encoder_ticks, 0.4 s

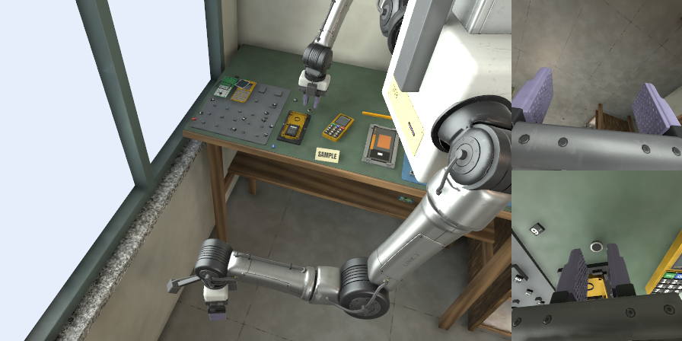R joints 10 95 -71 127 47 -42 -15, 188 -459 901, 0 0 -100, -93 36 0, 25. L joints 17 7 -14 82 11 -97 13, 499 203 815, 0 0 -100, 0 -100 0, 94. Torso joints 467. Base. Camera 433 661 1787, -3 -67 -74, -100 4 1
2162,3128,1243,3498,2580,1571,1878,25,2244,2125,1885,2980,2169,943,2198,94,467,0,0,2048

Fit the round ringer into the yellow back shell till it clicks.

2159,3111,1240,3486,2564,1567,1885,25,2244,2125,1886,2980,2169,943,2198,94,467,0,0,2048
